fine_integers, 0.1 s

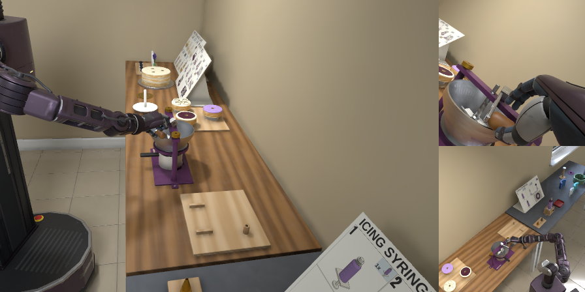R 605 -59 193, 30 53 -79, 58 56 59, 36, tips 12 15 105, 20 64 106, 5 63 105, -9 34 55, -18 33 50. Base. Camera 825 -1058 707, -1 88 -48, 99 7 10
60517,-5863,19302,10499,26947,9722,3552,1244,1546,10501,2029,6381,10588,546,6335,10513,-851,3363,5548,-1818,3309,5021,0,0,0

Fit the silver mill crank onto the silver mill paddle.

60505,-5874,18039,10506,26940,9720,3543,1247,1549,10501,2047,6354,10572,595,6315,10531,-852,3364,5553,-1802,3310,5030,-6,9,-2
